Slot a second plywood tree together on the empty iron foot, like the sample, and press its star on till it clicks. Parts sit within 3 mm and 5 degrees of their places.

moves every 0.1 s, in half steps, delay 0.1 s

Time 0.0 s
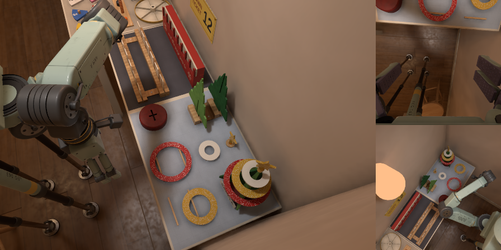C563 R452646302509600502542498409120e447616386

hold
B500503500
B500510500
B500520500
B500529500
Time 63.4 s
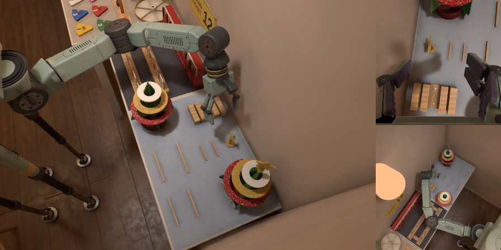C563 R539679351520587456410499456094e450658412

R537534490498512497500
R519516496
hold
R500502500
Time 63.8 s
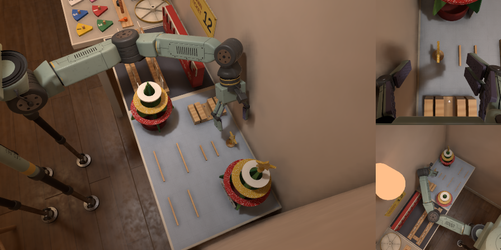C563 R545685349518586453407500463093e453660408

hold
R500502500500500500460
R502506496500500500460
R504514492500500500460
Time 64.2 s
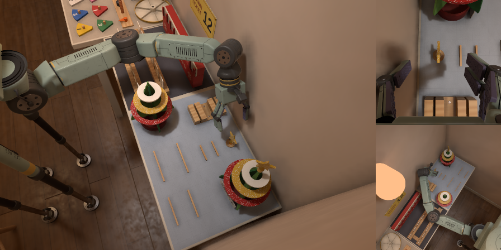C563 R545686349519586453407500463093e453660408

R505520489500500500460
R503520490500500500460
R503520490500500500460
R505520489500500500462
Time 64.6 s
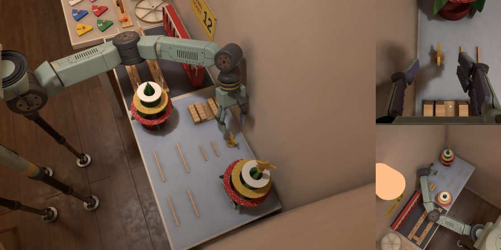C563 R546689347519586453407500463064e454661407

R505520489
R503518488
R502520489
R503520488
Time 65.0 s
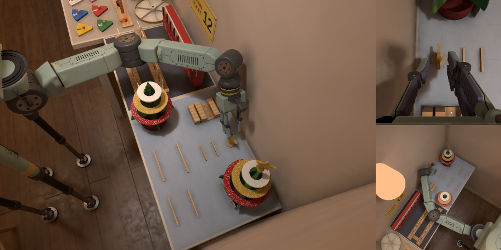C563 R547693345519586453407500463026e454664406

R505520489
R505518489
R504518492
R504518492
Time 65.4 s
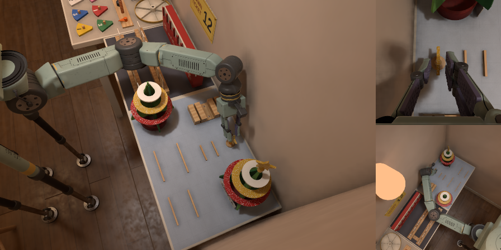C563 R548697342518586453407500463026e455665404

R503512493
R500506497
hold
hold
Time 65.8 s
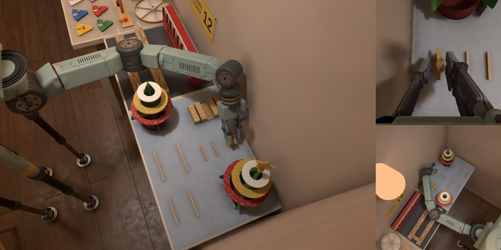C563 R548700342519586453407500463026e455666404

R500500500500500500474
hold
hold
hold
hold
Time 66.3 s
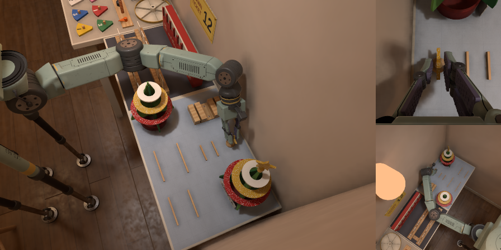C563 R548700342519586453407500463011e455666404

hold
hold
hold
hold
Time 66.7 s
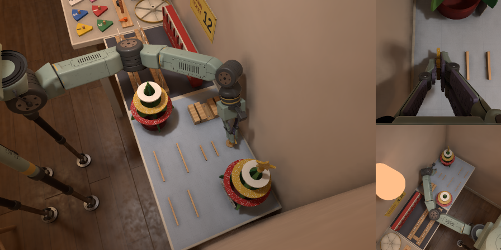C563 R548700342519586453407500463005e455666404

hold
hold
hold
R500478500
R498456501
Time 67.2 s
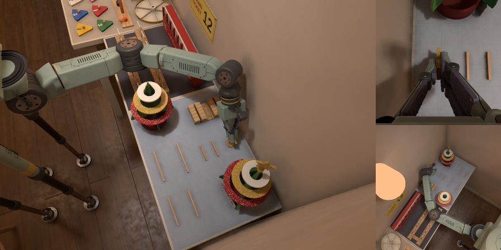C563 R548700342519586453407500463005e455666404

R490446503500494500500
R476452505500486500500
R454448511501474502500e470486551
R433438516501464502500e458484565
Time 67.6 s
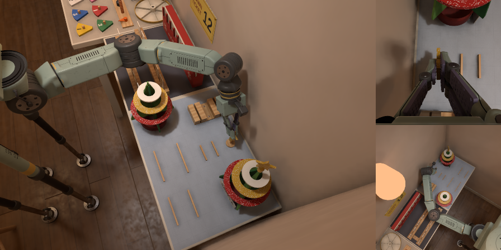C563 R546691342521586454409500459005e454662406

R418432516501456502500
R414430517500454500500
R412434518500452503500
R409432521500450503500
